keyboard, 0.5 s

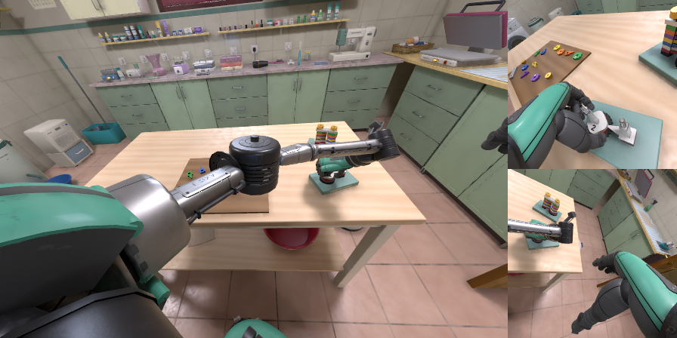R 289 149 148, 0 100 0, 56 0 83, 96, tips 15 -12 123, 21 106 124, 4 106 125, -13 107 122, -28 104 102. L 238 436 458, 13 97 23, 87 0 -49, 29, tips 15 -16 125, 15 -77 126, 6 -43 73, -10 -41 63, -22 -39 58. Base. Head 34 34. Camera 1293, -5 65 75, 100 8 0

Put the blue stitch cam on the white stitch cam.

L> a1 r23 s1 x1 middle 0 0 1 ring 0 1 3
